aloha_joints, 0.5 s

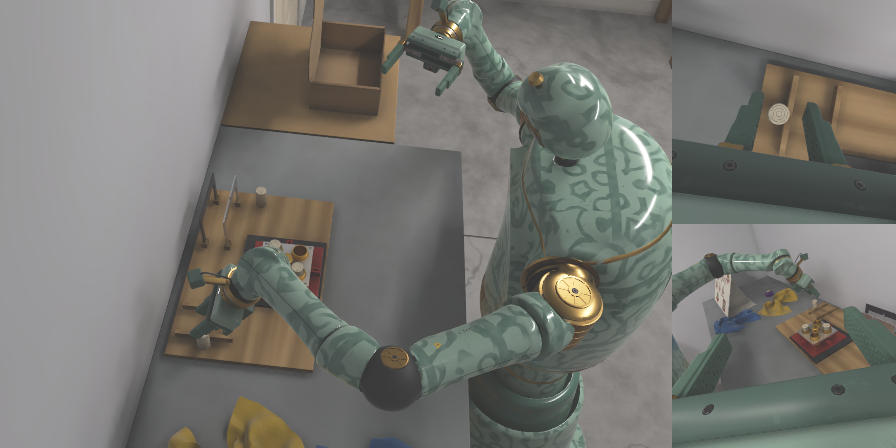R joints 20 54 33 136 -79 78 -40, 371 -235 326, 39 91 -12, 92 -39 -1, 110. L joints 107 41 -102 86 -134 72 38, 683 254 95, 57 4 -82, 7 -100 0, 39. Torso joints 264. Camera 392 960 1234, 6 -65 -75, -99 -15 6
[1.867, 0.714, -1.787, 1.503, -2.332, 1.249, 0.661, 0.36, 0.341, 0.938, 0.577, 2.366, -1.387, 1.359, -0.700, 1.00, 0.264]

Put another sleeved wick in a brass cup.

[1.836, 0.709, -1.788, 1.494, -2.354, 1.226, 0.683, 0.36, 0.342, 0.938, 0.575, 2.365, -1.387, 1.359, -0.701, 1.00, 0.264]
